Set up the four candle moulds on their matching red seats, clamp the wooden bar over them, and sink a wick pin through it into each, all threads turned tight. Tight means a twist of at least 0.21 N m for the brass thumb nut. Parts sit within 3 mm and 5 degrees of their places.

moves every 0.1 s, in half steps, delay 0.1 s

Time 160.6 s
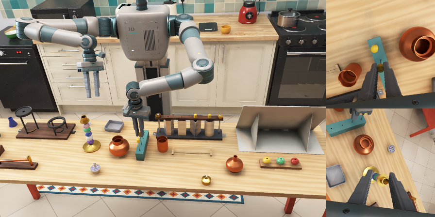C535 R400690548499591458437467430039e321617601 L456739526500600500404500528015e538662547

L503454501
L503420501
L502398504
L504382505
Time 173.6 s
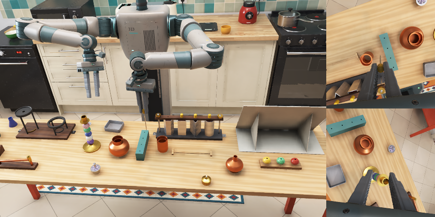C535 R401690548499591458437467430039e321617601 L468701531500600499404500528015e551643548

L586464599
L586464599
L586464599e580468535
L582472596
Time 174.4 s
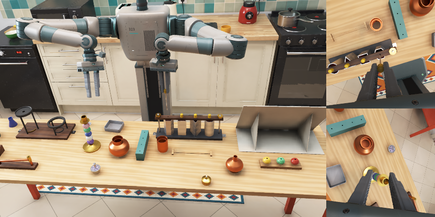C535 R401690548499591458437467430039e321617601 L493697559500600500404500528015e576641559

L503538507
L500520504
hold
L501502502
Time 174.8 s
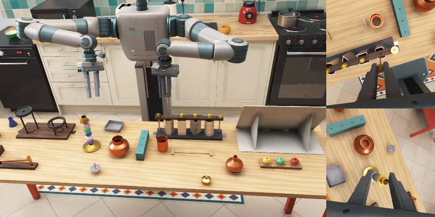C535 R401690548499591458437467430039e321617601 L493702560501600500404500528015e577644559

hold
hold
L500504500
L499506498501500502500
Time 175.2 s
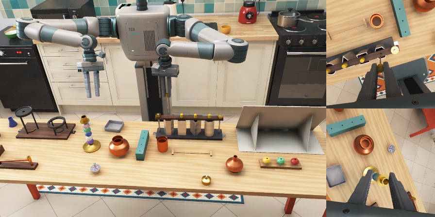C535 R401690548499591458437467430039e321617601 L493702559501600500404500528015e577644559

L497508499
L500510500
L500512500
L501514502
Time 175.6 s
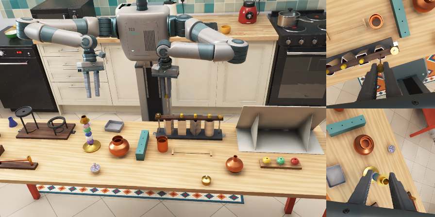C535 R401690548499591458437467430039e321617601 L493703559500600501404500528015e577645559

L501514502
L501514502
L501514502
L499514503
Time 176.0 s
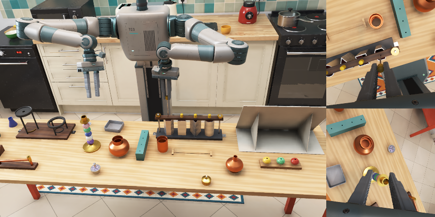C535 R401690548499591458437467430039e321617601 L493706559500600501404500528015e577647559

L499514503
L499512503
L501508502
hold
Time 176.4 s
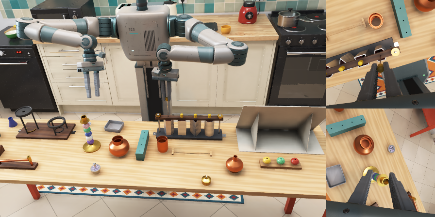C535 R401690548499591458437467430039e321617601 L493708559500600501404500528015e577648559

hold
hold
L501522502
L501544502
L501572502
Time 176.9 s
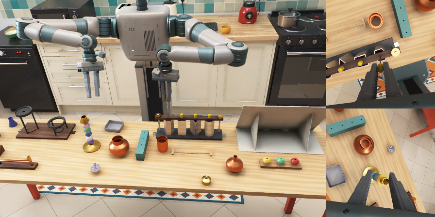C535 R401690548499591458437467430039e321617601 L493711559500600501404500528015e578650560

L501588502e503540505
L502594504
L501586502
L501570502
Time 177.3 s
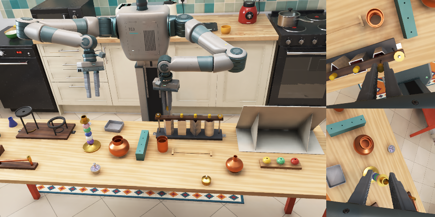C535 R401690548499591458437467430039e321617601 L493724559500600501404500528015e578657560

L501552502498500501500
L501536502
L499526503
L499518503
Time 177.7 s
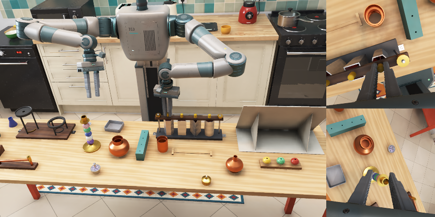C535 R401690548499591458437467430039e321617601 L493734559500600500404500528015e578664562

hold
hold
hold
L501502502500500500510
hold
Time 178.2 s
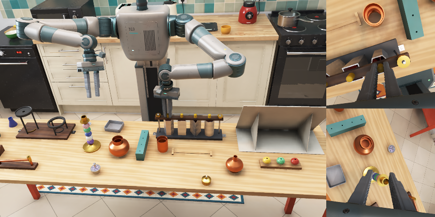C535 R401690548499591458437467430039e321617601 L493735559500600501404499528019e578664562

hold
hold
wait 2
L500490500
L500472500
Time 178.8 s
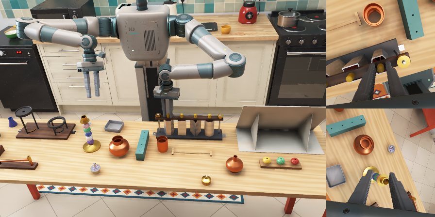C535 R401690548499591458437467430039e321617601 L493735559500600501404500528025e578664562

L505448496496500502500
L510426489494500501500
L519416474483500501500
L530418460475500503500e535436513
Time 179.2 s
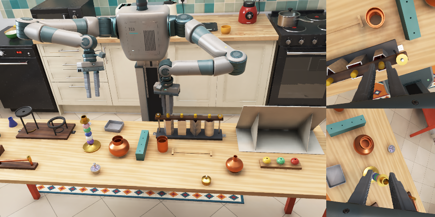C535 R401690548499591458437467430039e321617601 L494725557499600498404500528025e580657562

L538428445465500505500
L545440435462500504500
L547450430460500503500
L547456430462498504500
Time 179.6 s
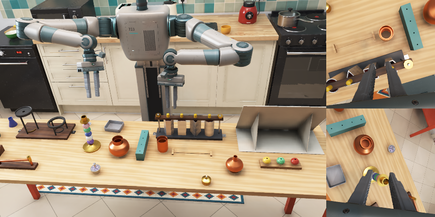C535 R401690548499591458437467430039e321617601 L500712547497597478404503528025e588650567

L541464441469498504500
L532472454475500503500
L521482470483500501500
hold
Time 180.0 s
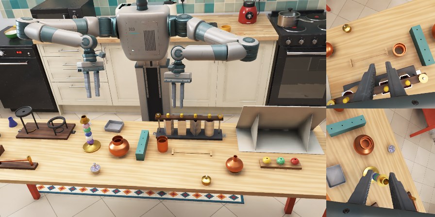C535 R401690548499591458437467430039e321617601 L507706537495592460404506526025e595649573

hold
hold
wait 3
L497502503
hold
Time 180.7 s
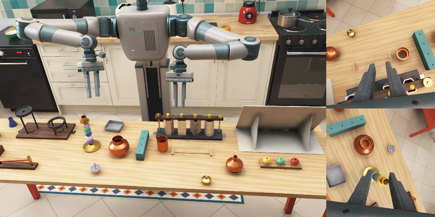C535 R401690548499591458437467430039e321617601 L508705536495591458404506526025e596649573

hold
hold
hold
hold
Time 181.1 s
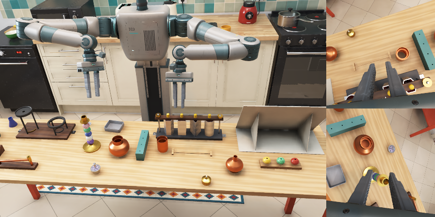C535 R401690548499591458437467430039e321617601 L508705536495591458404506526025e595649573

hold
hold
hold
hold
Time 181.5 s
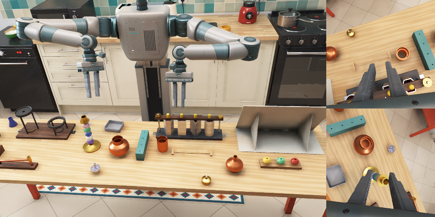C535 R401690548499591458437467430039e321617601 L508705536495591458404506526025e595649573

hold
hold
hold
hold
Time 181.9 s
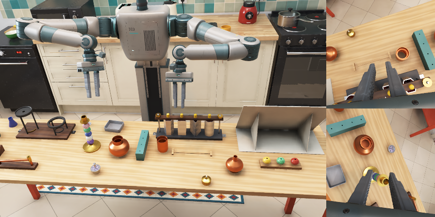C535 R401690548499591458437467430039e321617601 L508705536495591458404506526025e595649573

done
